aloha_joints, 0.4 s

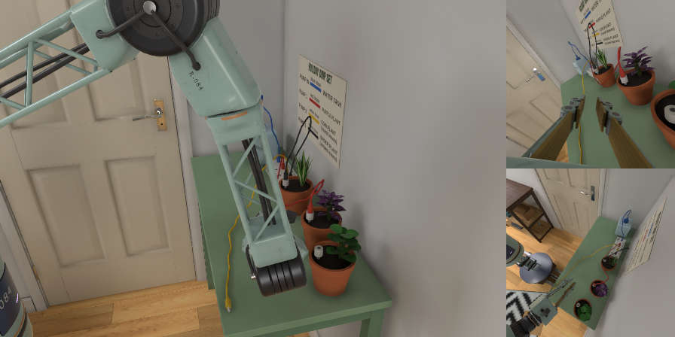R joints 20 61 106 77 70 51, 786 56 163, 19 91 -37, 74 -38 -56, 30. Torso joints 232. Camera 572 -754 776, 19 86 -47, 97 -22 -3
[0.348, 1.061, 1.856, 1.340, 1.229, 0.885, 0.17, 0.232]

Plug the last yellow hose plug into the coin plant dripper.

[0.280, 1.064, 1.610, 0.839, 1.295, 1.351, 0.17, 0.232]
